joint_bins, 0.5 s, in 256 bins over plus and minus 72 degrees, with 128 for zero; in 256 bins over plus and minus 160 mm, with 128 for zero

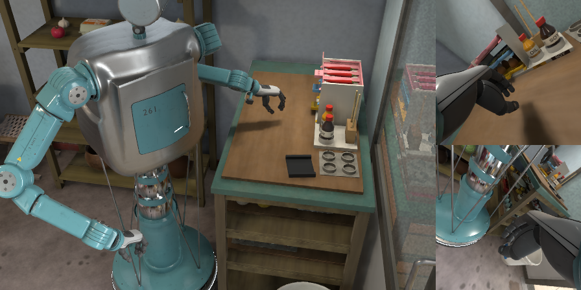R joints 2 51 -39 100 80 -52 -83, 251 -237 699, 0 0 -100, -10 100 0, 19, tips 15 30 124, 24 64 125, 6 64 126. L joints -52 -2 43 135 -9 -47 58, 115 548 865, 12 29 -95, -35 -88 -31, 22, tips 15 -28 124, 24 -65 126, 6 -65 126. Torso joints 337. Base. Camera 1176 -621 1836, -63 51 -59, 64 77 -3

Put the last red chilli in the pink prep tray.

done
